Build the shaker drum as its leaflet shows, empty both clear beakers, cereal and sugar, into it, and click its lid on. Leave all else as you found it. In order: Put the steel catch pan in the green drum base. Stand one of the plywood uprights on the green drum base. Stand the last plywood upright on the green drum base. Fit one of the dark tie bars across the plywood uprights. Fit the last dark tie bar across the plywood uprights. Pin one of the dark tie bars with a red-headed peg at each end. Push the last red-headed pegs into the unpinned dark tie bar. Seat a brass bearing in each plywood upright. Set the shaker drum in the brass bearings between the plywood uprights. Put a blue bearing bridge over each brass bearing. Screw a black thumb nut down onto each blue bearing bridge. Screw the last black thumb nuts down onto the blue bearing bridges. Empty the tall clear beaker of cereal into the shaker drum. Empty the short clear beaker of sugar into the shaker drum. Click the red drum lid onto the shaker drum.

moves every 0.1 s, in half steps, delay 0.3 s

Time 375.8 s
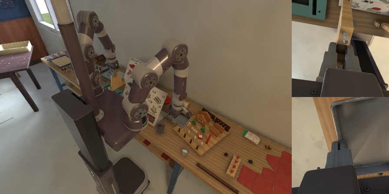C541 R541689412500600500565500576002e525565403 L431665508500600500576500435015e419552467

B499571500
B499568500
B500568500
B500566500
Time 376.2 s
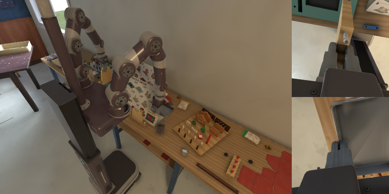C541 R517689433500600500565500576002e501565424 L407665528500600500576500435015e395552488

B500561500
B500559500
B500556500
B499552500
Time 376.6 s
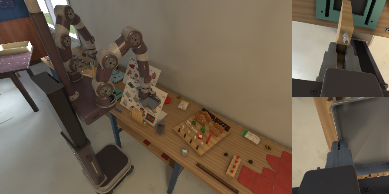C541 R495689451500600500565500576002e479565442 L385665547500600500576500435015e373552506

B500547500
B500543500
B500539500
B500535500
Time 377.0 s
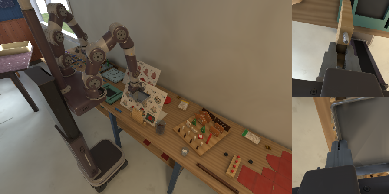C541 R477689466500600500565500576002e461565457 L367665562500600500576500435015e355552521

B500530500
B499526500
B499520500
B500515500
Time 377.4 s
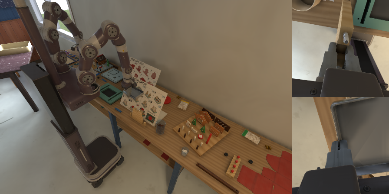C541 R466689476500600500565500576002e449565467 L356665572500600500576500435015e343552531

B500510500
hold
hold
hold
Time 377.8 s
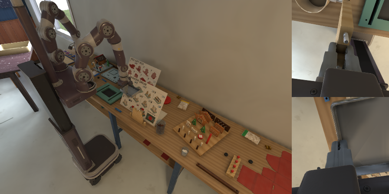C541 R460689481500600500565500576002e444565472 L350665576500600500576500435015e338552536

hold
hold
hold
hold
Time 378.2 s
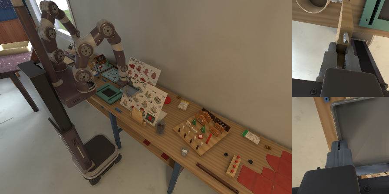C541 R461689480500600500565500576002e443565472 L351664576500600500576500435015e338552536

hold
hold
R485502510
R467508526
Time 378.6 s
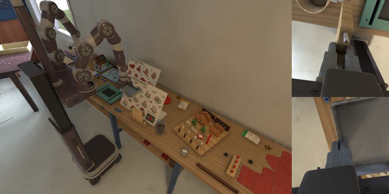C541 R460689481500600500565500576002e444565472 L350665576500600500576500435015e338552536

R447514545497500500500
R432518558
R424520565497500500500
R422522566498500501500
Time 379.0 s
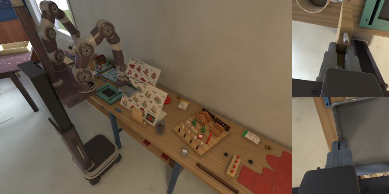C541 R454691486500600499565501576002e441566478 L351664576500600500576500435015e338552536

R423522563498500501500
R421524565498500501500
R423524563498500501500
R423522563497500503500
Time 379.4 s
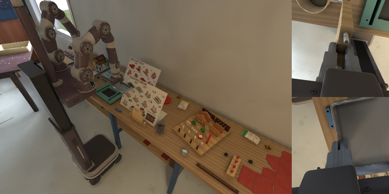C541 R438695501501600495565503576002e430571491 L350665576500600500576500435015e338552536

R423522563
R424522565500502503500
R424522565500502503500
R424522565498500501500
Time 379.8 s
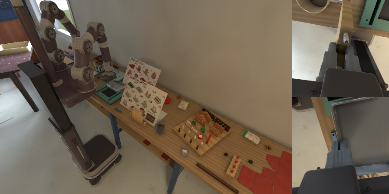C541 R422701516500600493565505576002e417576504 L350665576500600500576500435015e338552536

R426524564498500501500
R430530563498500501500
R447554545500500503500
R467576529
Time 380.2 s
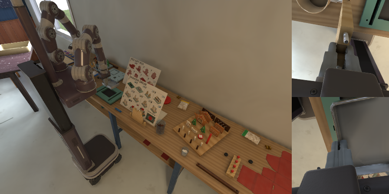C541 R408705528500600491565507576002e408582510 L350665576500600500576500435015e338552536

R485582510
R496576498
R500556494
R500536494500500500500
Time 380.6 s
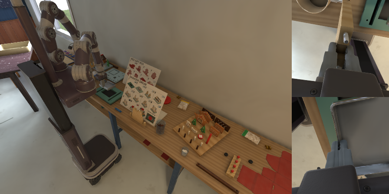C541 R398719538499599489565509576002e399595519 L350665577500600500576500435015e338552536

R499516496
R500504497
hold
hold
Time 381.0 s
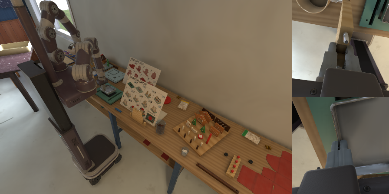C541 R398730537499599489565509576002e399607522 L350665576500600500576500435015e338552536

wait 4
R503498497
hold
R500498497
hold
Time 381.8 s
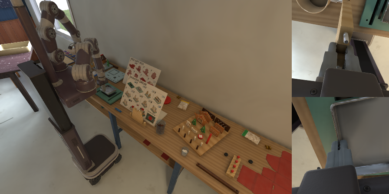C541 R398730537499599489565509576002e399608523 L350665576500600500576500435015e338552536

R500498497
R500502497
R502504496502502499500
R503504497
R500506497
R500508497
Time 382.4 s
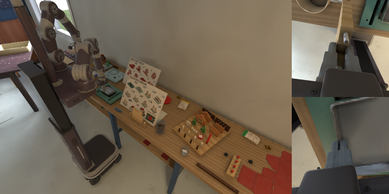C541 R398731537499599489565509576002e399608523 L350665576500600500576500435015e338552536

R500508497
R501506502501500502500
R500502506
R500504503503500500500
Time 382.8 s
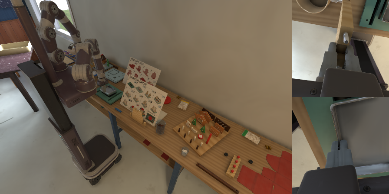C541 R398732537499599490566508575002e399610523 L350665576500600500576500435015e338552536

R500508497506500498500
R500508494507500499500
R499508496507500499500
R500508494507500499500
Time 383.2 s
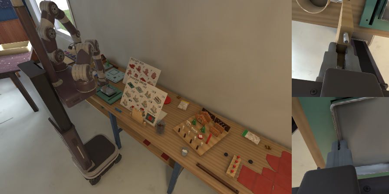C541 R398734538499600491566508575002e399611523 L350665577500600500576500435015e338552536

R500510494507500499500
R500510497507500499500
R500508497507500499500
R500506494506500500500
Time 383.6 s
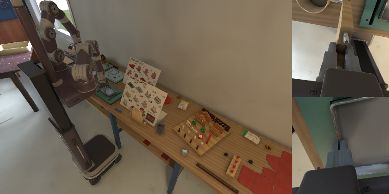C541 R398737538500600496565503576002e399613523 L350665576500600500576500435015e338552536

R500506494
R500506497
R500506497
R500506497502502499500
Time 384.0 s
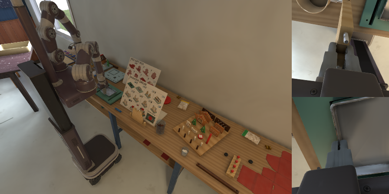C541 R398739538500600500565500576002e399614523 L350665576500600500576500435015e338552536

R500506497
R500504497
R500498497
hold
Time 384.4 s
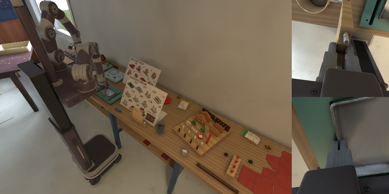C541 R398740538500600501566500576002e399616523 L350665577500600500576500435015e338552536

hold
hold
hold
hold
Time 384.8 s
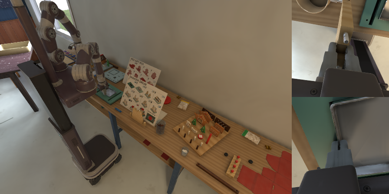C541 R398741538500600501566499575002e398616523 L350665577500600500576500435015e338552536

R500498497500500500518
hold
hold
hold
hold
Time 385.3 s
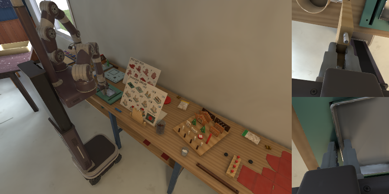C541 R398741538500600501566499575020e398616523 L350665576500600500576500435015e338552536

hold
R500480497 L513510491
R505460493 L528526484
R526458478 L543544476
R549466458 L555558469
R558480448e552474500 L564564467e528518521
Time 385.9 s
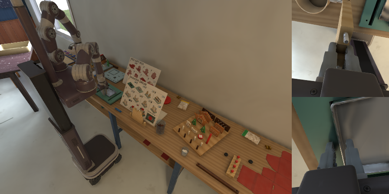C541 R398738538500600501566499575020e399612522 L352667576500600500576500435015e340553537

R555492450e552488503 L565566465e561542532
R543498461 L565570465
R528500474 L565568465
R513500484 L562566465
